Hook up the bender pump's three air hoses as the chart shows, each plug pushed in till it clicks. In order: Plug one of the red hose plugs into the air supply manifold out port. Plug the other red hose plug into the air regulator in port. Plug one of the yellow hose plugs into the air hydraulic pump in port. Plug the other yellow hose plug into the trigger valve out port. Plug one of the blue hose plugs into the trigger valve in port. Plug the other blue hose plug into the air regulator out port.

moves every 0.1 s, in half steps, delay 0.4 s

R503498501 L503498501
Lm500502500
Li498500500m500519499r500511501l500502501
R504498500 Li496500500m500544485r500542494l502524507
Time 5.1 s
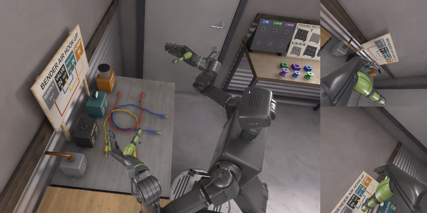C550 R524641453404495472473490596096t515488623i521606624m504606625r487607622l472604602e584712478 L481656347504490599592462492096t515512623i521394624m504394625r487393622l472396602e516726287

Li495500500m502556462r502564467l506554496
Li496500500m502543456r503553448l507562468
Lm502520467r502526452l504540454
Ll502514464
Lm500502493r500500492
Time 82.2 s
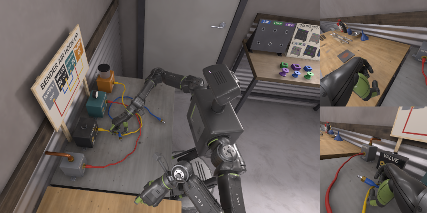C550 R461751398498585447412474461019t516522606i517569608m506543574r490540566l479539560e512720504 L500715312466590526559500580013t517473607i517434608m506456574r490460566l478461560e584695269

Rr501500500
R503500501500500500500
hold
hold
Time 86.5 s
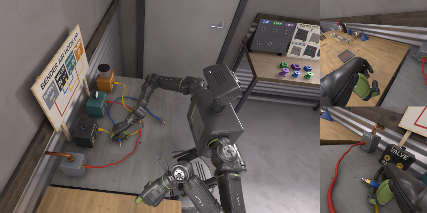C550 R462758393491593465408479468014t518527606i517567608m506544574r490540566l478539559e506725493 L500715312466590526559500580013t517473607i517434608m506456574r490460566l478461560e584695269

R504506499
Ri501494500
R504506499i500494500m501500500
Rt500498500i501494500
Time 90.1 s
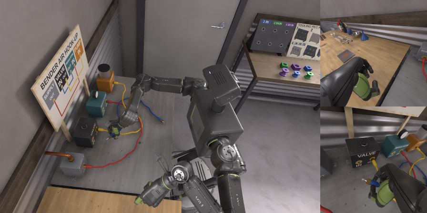C550 R455738388489593465442523578003t517533606i518558609m507545562r490544555l478542550e492698459 L500716312466590526559499580013t517473607i517434608m506456574r490460566l478461560e584695269

R486518497484546498500t502513493i503485491
R489524500485542499500
R489524500485538501500
R492522501487534501500
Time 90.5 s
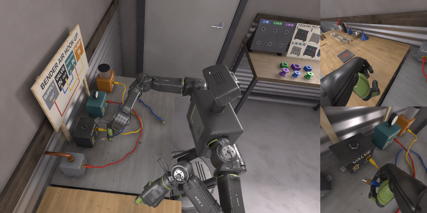C550 R450740386480589460479536591003t517533606i518558609m507545562r490544555l478542550e493692452 L500715312466590526559499580013t517473607i517434608m506456574r490460566l478461560e584695269

R494520502490526502500
R494518502494518500500
R494516502496510500500t504514493i502484490
R499508503498504501500t505517491i503481488
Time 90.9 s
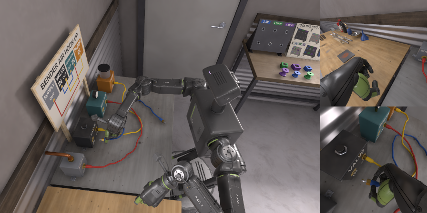C550 R446745385467585458507546588003t516533606i519558609m507545562r490544556l478542550e492696450 L500716312466590526559500580013t517473607i517434608m506456574r490460566l478461560e584695269

Rt505519489i504479486
Rt505522487i504477484
Rt505524484i506475481
R501498502t505526482i507474479
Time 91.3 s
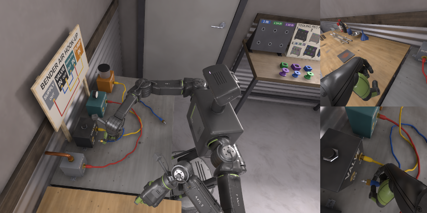C550 R445749385462583459517550585003t516533606i519558609m507545562r490544556l478542550e492699449 L500716312466590526559500580013t517473607i517434608m506456574r490460566l478461560e584695269

Ri506474479
hold
hold
R496496501507502502500
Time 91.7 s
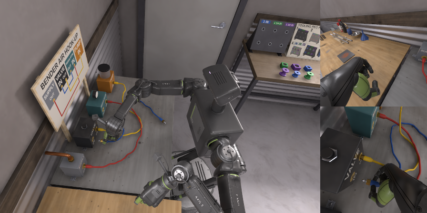C550 R444750385462583459517550585003t516533606i519558609m507545562r490544556l478542550e492699449 L500716312466590526559500580013t517473607i517434608m506456574r490460566l478461560e584695269

R491494504517504504500
R490494502519504505500
R492496501520504507500
R493496503520504507500
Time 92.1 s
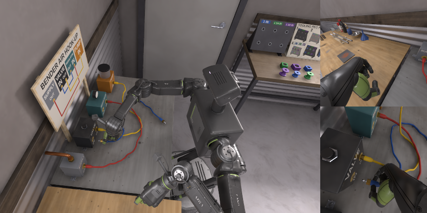C550 R444750385462583459517550585003t516534606i518558609m507545562r490544556l478542550e492699449 L500716312466590526559500580013t517473607i517434608m506456574r490460566l478461560e584695269

R491494504517504506500
R488494502515502505500
R488496502510502503500
R493498503
